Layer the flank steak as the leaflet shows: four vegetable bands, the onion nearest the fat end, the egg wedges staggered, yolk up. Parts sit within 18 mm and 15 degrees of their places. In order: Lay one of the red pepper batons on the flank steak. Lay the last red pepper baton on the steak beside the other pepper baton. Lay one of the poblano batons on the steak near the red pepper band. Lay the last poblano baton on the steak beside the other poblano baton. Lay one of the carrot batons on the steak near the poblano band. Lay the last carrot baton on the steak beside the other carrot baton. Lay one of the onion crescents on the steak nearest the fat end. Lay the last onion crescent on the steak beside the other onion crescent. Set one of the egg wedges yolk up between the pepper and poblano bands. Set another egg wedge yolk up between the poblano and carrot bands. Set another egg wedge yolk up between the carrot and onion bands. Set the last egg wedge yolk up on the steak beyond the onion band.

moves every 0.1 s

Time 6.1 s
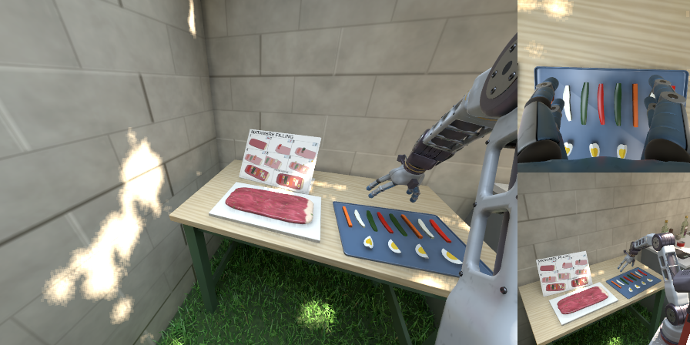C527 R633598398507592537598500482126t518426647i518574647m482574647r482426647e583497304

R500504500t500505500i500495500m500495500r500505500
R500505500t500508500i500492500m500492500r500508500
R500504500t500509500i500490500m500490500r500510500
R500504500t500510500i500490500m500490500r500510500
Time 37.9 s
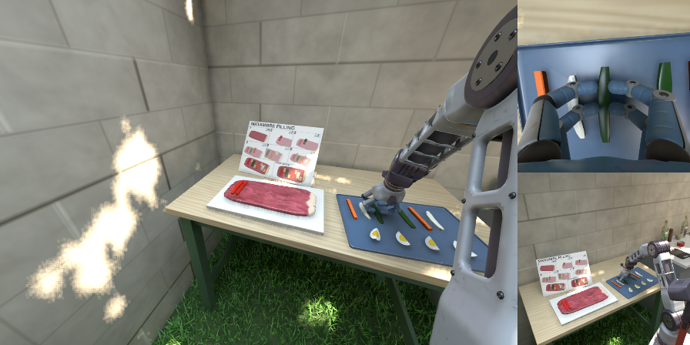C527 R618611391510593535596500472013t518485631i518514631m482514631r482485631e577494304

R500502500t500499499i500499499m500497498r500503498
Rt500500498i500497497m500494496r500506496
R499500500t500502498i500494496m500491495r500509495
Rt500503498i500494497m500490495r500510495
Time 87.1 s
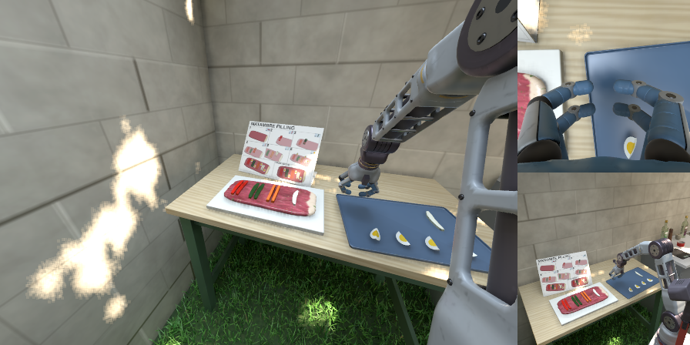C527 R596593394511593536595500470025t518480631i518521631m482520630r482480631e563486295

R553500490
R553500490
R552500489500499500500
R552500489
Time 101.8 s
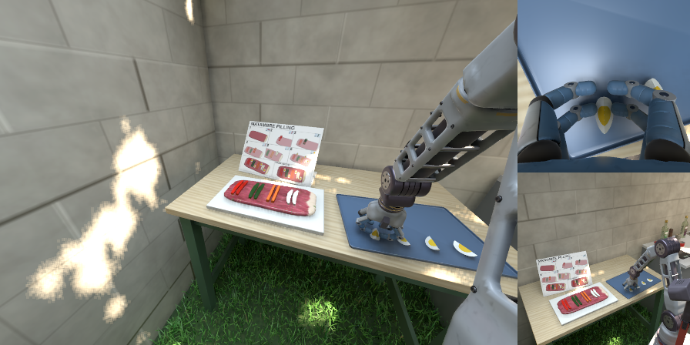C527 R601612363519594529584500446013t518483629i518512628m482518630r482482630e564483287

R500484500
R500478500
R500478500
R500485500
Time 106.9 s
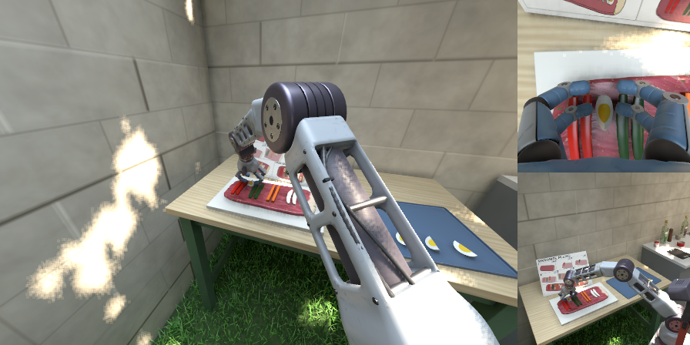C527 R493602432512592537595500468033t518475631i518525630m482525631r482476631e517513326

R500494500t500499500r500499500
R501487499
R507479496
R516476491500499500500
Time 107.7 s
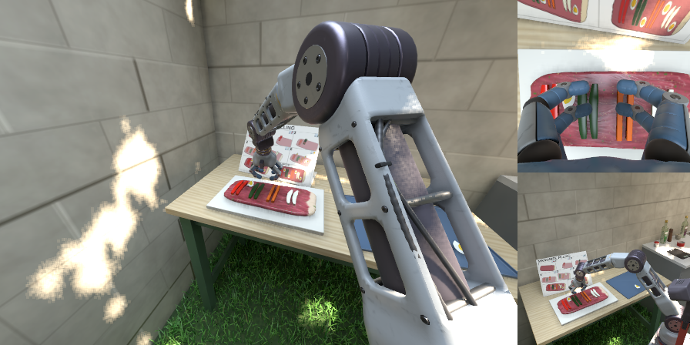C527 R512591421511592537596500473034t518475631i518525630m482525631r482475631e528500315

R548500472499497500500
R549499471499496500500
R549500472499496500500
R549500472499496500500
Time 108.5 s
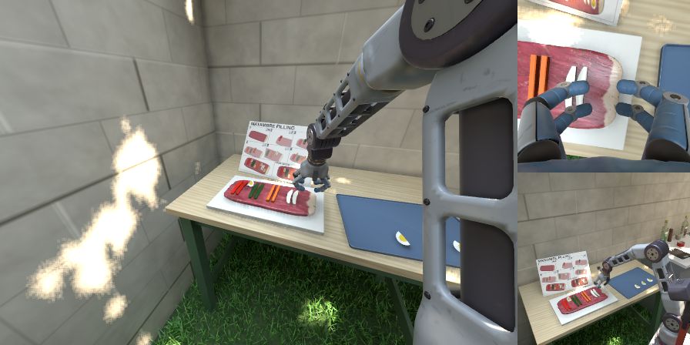C527 R553591398505593537599500485034t518474631i518525630m482525631r482475631e547485295

R548500472499495500500
R548500472499495499500
R549500472499496499500
R548500472499496500500
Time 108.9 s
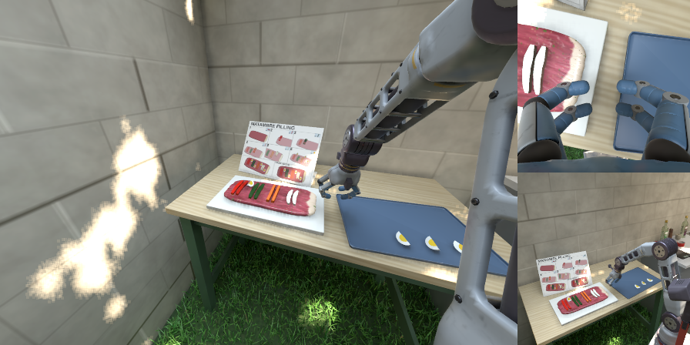C527 R573591386503593537600500492034t518474631i518525630m482525631r482475631e554482287

R548500472499496500500
R548500472499495500500
R549500472499495500500
R549501472499496500500
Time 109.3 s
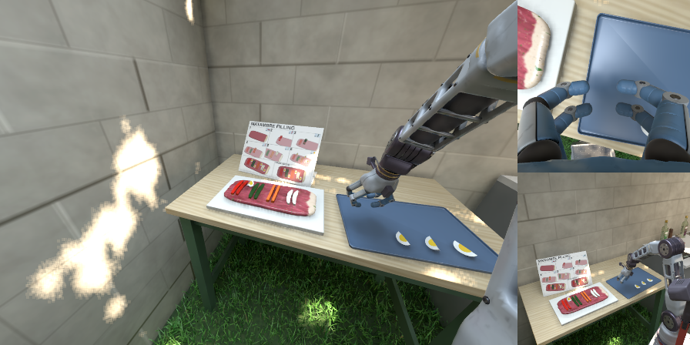C527 R594591374500593536600501499034t518474631i518525630m482525631r482475631e561480281

R548502472499497499500
R547503473499497499500
R541507476499497500500
R534512481499497500500
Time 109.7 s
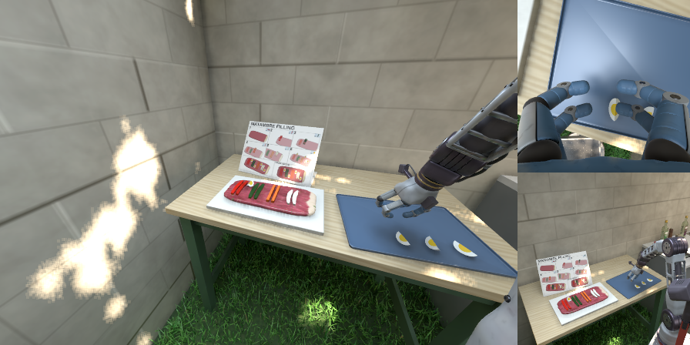C527 R612593363498594535600501503034t518474631i518525630m482525631r482475631e567481278

R521517488
R511520494500499499500
R503517497
R501511499
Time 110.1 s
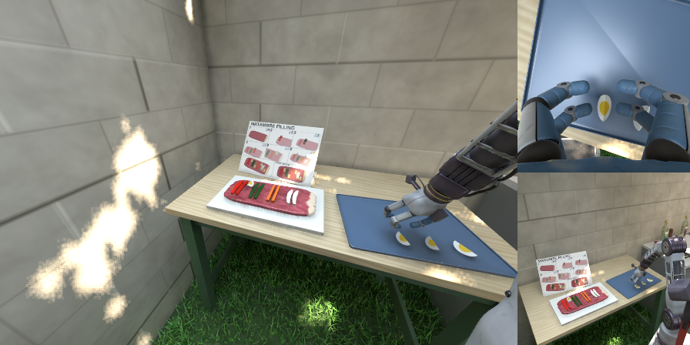C527 R617600361498594535600500505034t518474631i518525630m482525631r482475631e572482281

R500505500
hold
hold
R500509498499503500500
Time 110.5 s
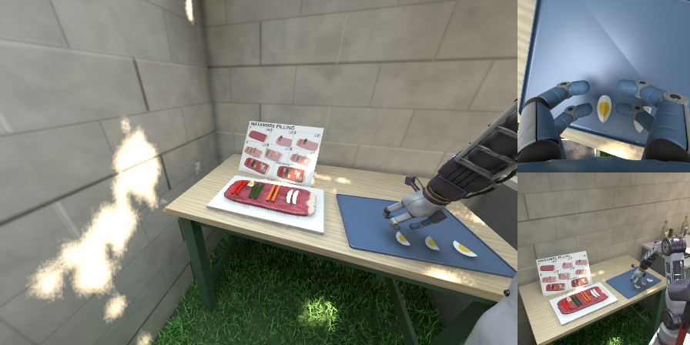C527 R617602361499594535600500505034t518474631i518525630m482525631r482475631e573483282

R501517496499505500500
R501522496500506500500
R502519497500507500500
R501515499
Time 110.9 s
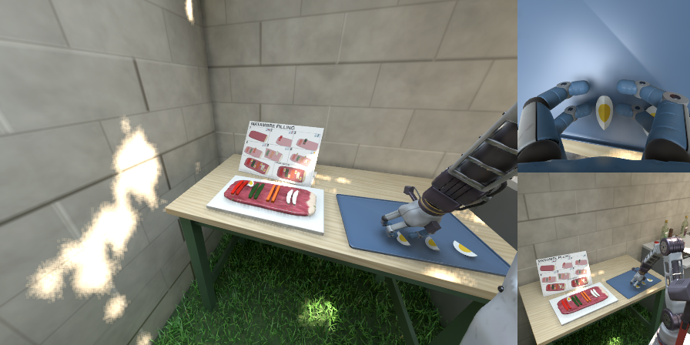C527 R617610359501594534600500495034t518474631i518525630m482525631r482475631e575484285

R500508500500502500500
R500503500
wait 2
R500500500
Rt500503500i500498500m500498500r500502500
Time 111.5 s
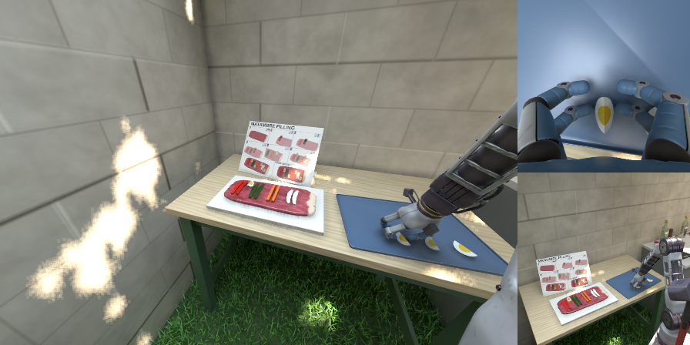C527 R617611359502594534600500495034t518474631i518525630m482525631r482475631e576485286

R500501500t500506500i500495500m500495500r500505500
Rm500495500r500505500
R500501500i500495500m500495500r500505500
R500501500t500502500i500495500m500495500r500505500
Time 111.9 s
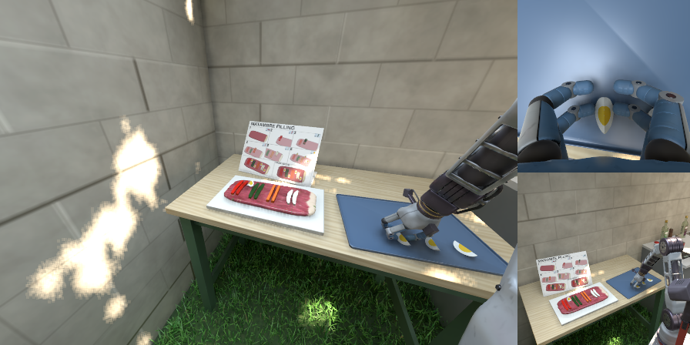C527 R617612359502594534600500495024t518480631i518520630m482520631r482480631e576485286

R500502500t500502500i500495500m500496500r500505500
Rt500503500i500497500m500499500r500501500
R500502500t500501500i500499500r500501499
Rt500500499i500498499m500496498r500505498
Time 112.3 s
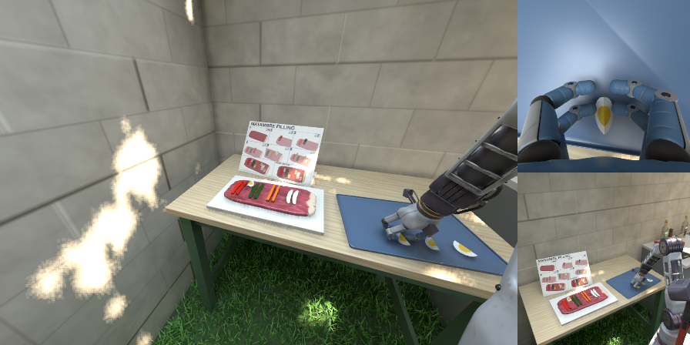C527 R617612359502594534600500495017t518483631i518516630m482518631r482481631e576485286

Rt500501498i500496497m500494497r500507497
Ri500496498
R500501500m500494498
R500500500
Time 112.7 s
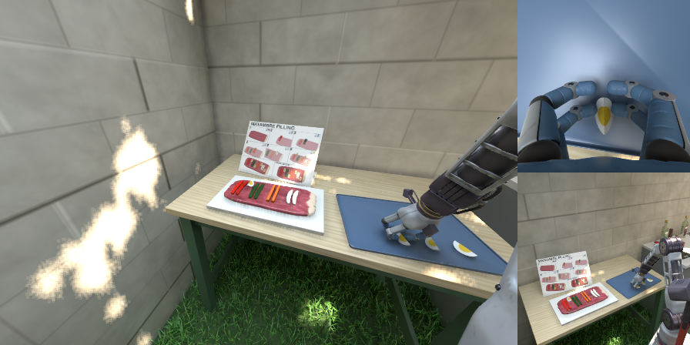C527 R617612359502594534600500495012t518484629i518512628m482517630r482483630e576485286

R500497500
R500493500
R500484500
R500478500
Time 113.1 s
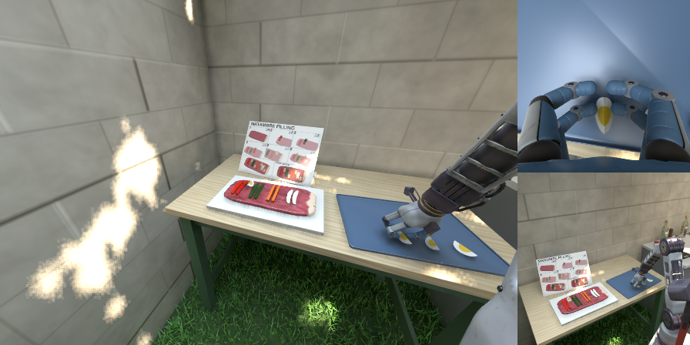C527 R617610359502594534600500495012t518484629i518511628m482517630r482483630e575484284

R500478500
R500485500
R500492500
hold
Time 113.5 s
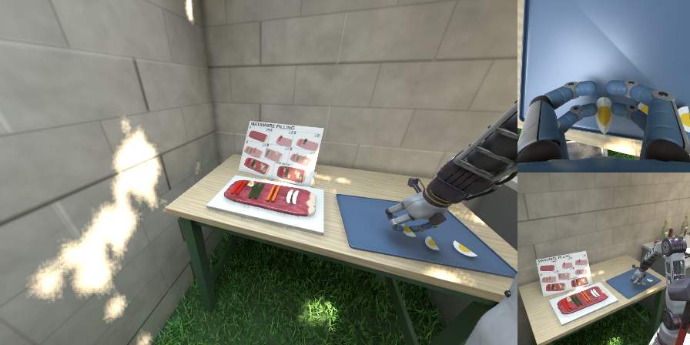C527 R617602359502594534600500495012t518484629i518511628m482517630r482483630e572482281

hold
R494495503500501500500
R486490507
R476484511500502500500
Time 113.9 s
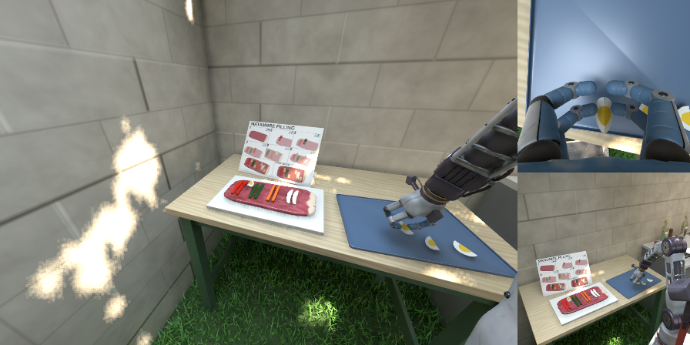C527 R615600360502594534600500494012t518484629i518511628m482517630r482483630e570482280

R469481514500503500500
R461480518501503500500
R455483520501502500500
R451488522500503500500
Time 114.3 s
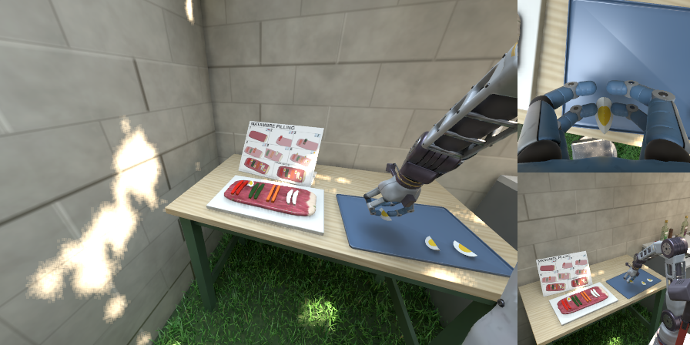C527 R599592367504594535599500490012t518484629i518511628m482517630r482483630e562479277

R450493523500503500500
R450497523501503500500
R450499522501503500500
R450500522501504500500
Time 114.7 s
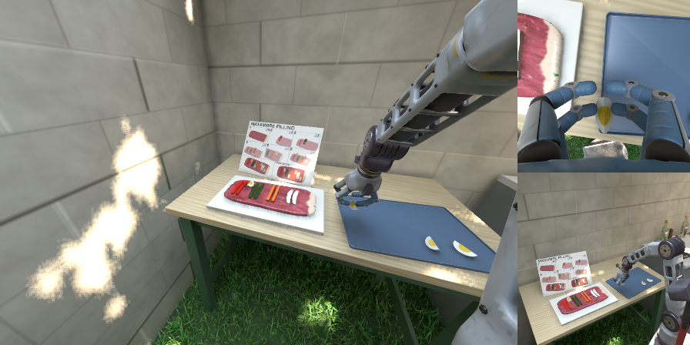C527 R578590377506593535599499485012t518484629i518511628m482517630r482483630e555479279

R450500523501504501500
R450500523501503501500
R449500523500503500500
R449500522500504500500
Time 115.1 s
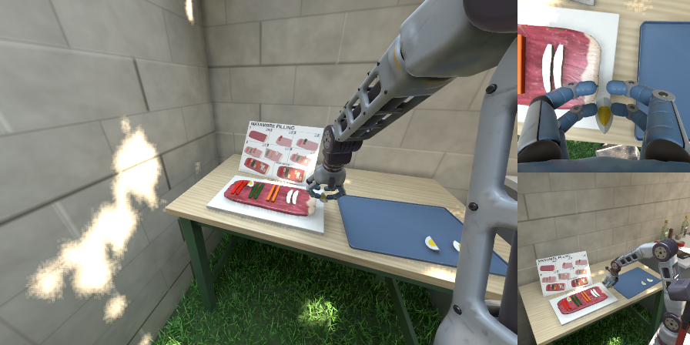C527 R557590387508593535598499480012t518484629i518511628m482517630r482483630e549481285

R450501522501504501500
R450500522501503501500
R450500523501503500500
R450500523501503500500
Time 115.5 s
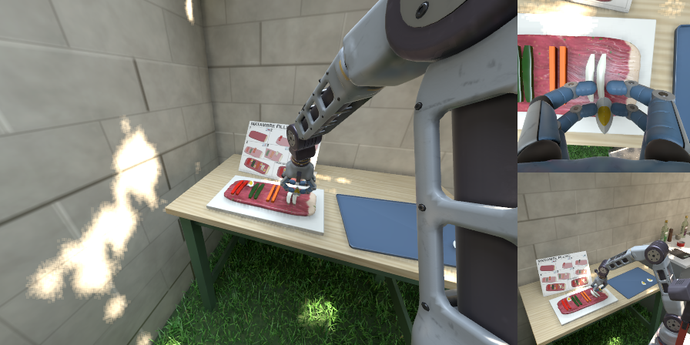C527 R535590396510593536597500475012t518484629i518511628m482517630r482483630e541484293

R450501522500503500500
R451503522500502500500
R454506521501502500500
R462512517501502501500
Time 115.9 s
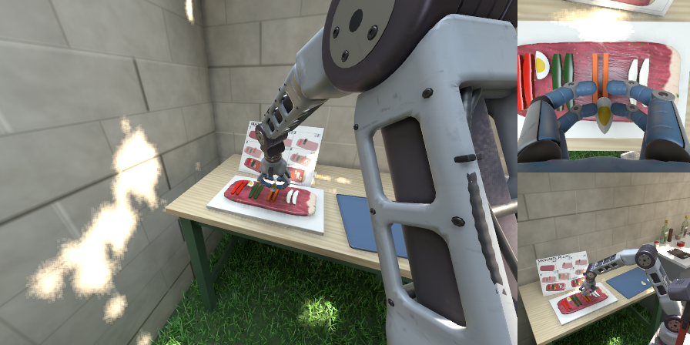C527 R515591405512593535596499471012t518484629i518511628m482517630r482483630e532490303

R471518513
R484521507
R494519502
R500513500
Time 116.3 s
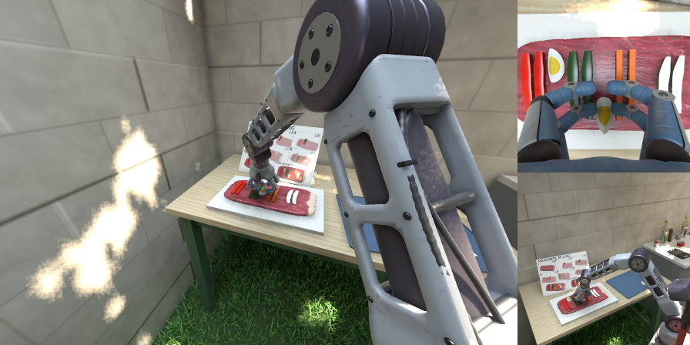C527 R507599409511593535595500470012t518484629i518511628m482517630r482483630e527495309

R501508500500501500500
hold
R500501500500500500500
hold
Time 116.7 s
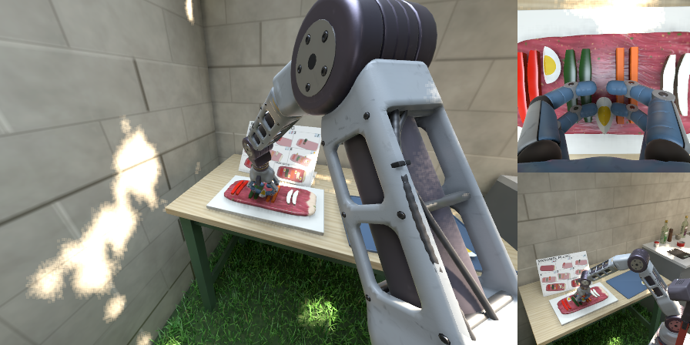C527 R507601409512593536595500469012t518484629i518511628m482517630r482483630e526496310

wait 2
Rt500498501i500503501m500498499r500502499
Rt500494502i500509502m500503500r500497500
Rt500492501i500512502m500507500r500493500
Ri500510501m500507500r500492500
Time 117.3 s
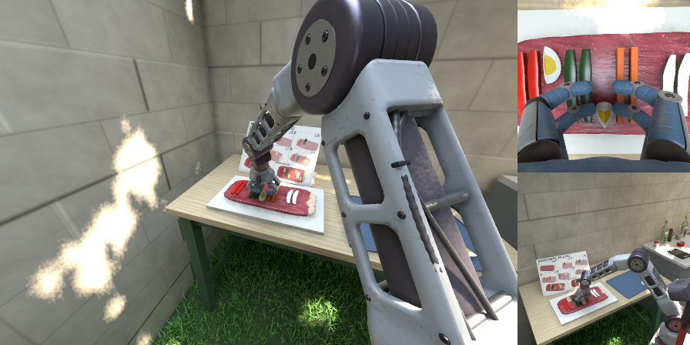C527 R507601409511593536595500469028t518477630i518521630m482521630r482479630e526496310

Rt500497500r500495500
hold
hold
hold
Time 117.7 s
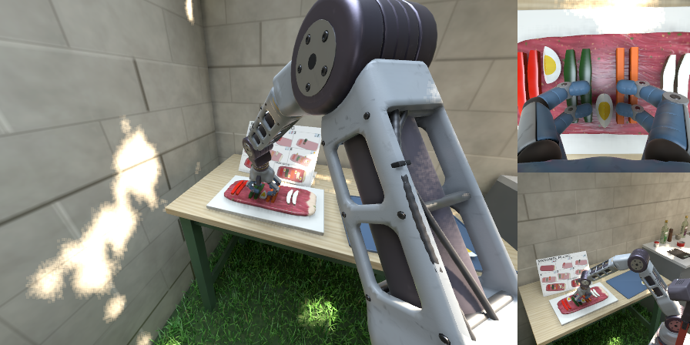C527 R507601409511593536595500469033t518475630i518524630m482525630r482475630e526496310

hold
R500495500i500501500m500501500
R501488499
R508481497
R518478494
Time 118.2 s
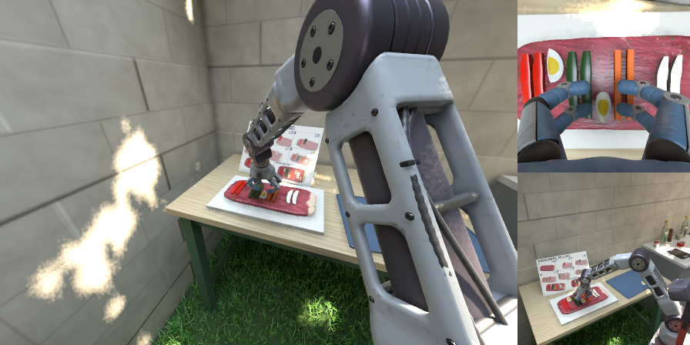C527 R508597408511593536595500469034t518475630i518525630m482525630r482475630e528494307

R533481487
R544488482500501500500
R551494480
R551499479500501500500
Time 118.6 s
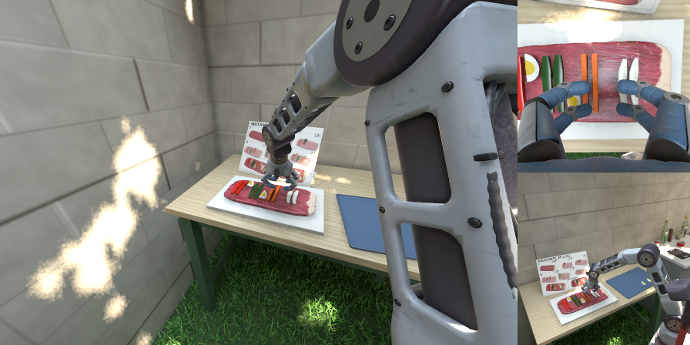C527 R525591402511593536595500469034t518475630i518525630m482525630r482475630e536487299

R551500479499502500500
R551500479
R552500479
R551500479500501500500
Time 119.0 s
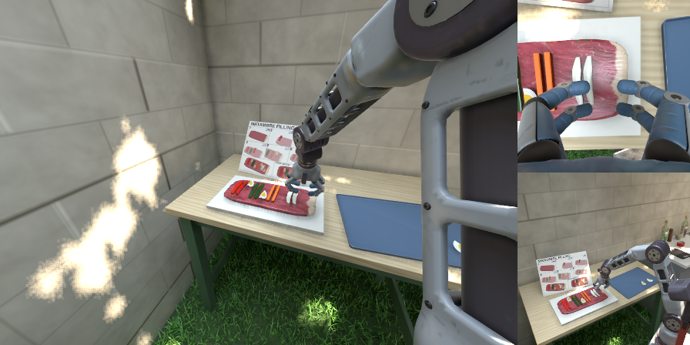C527 R547591393512593535594500467034t518475630i518525630m482526630r482475630e545483291

R551500479500502500500
R551500479499502499500
R551500479499502499500
R551500480
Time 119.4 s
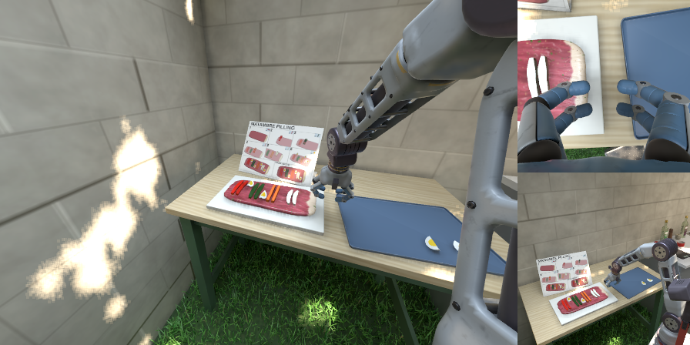C527 R568591384513593534594500465034t518475630i518525630m482526630r482475630e552481285

R552499479500502500500
R551500479499502500500
R551500479499502500500
R551500480
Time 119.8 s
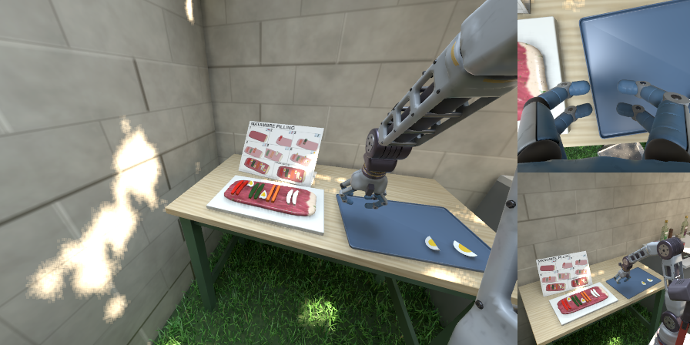C527 R590591375513593534593501463034t518475630i518525630m482526630r482475630e558480280

R552500479500502499500
R551500479
R551500479499502500500
R551500480
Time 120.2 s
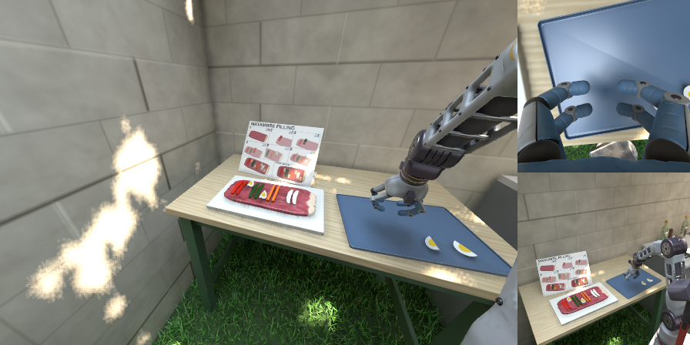C527 R612591366514593533592500461034t518475630i518525630m482526630r482475630e564480278

R552501480
R550503480500501499500
R544508482500502499500
R535513485
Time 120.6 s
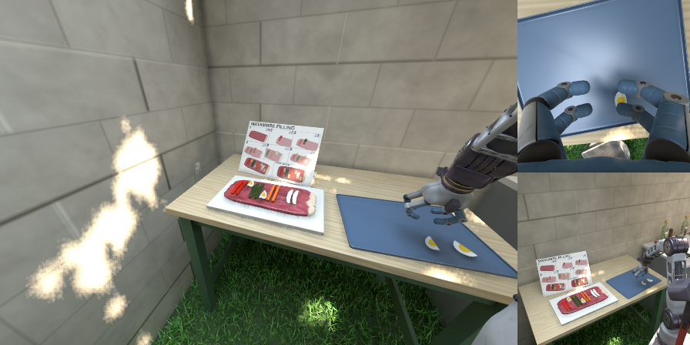C527 R633593358514593533591500459034t518475630i518525630m482526630r482475630e573482278

R522518491
R511519495
R504516498
R501510499
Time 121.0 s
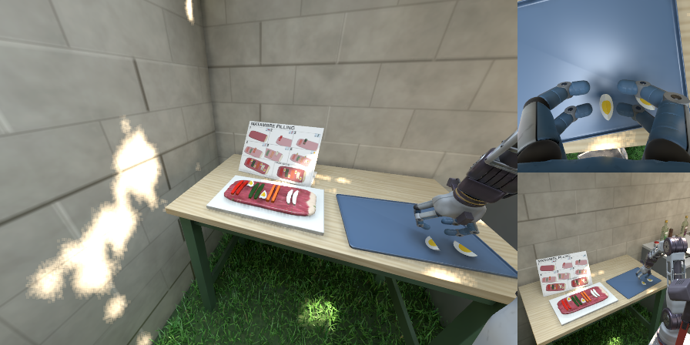C527 R639600355515593533591500459034t518475630i518525630m482526630r482475630e578484281

R499505500
R499502500
hold
hold
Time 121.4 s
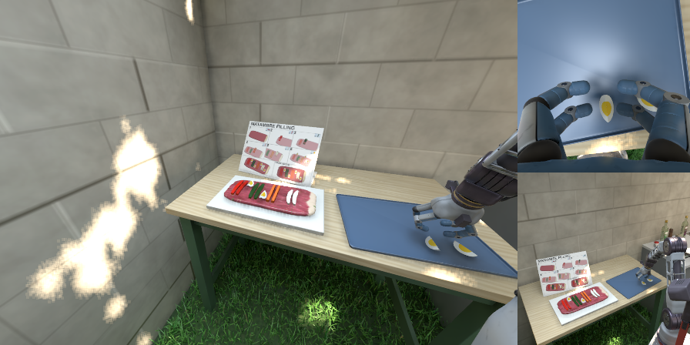C527 R639601355515593533591500459034t518475630i518525630m482526630r482475630e578484282

R499509498499498501500
R499518495499495501500
R499522496500493500500
R499520498500493500500
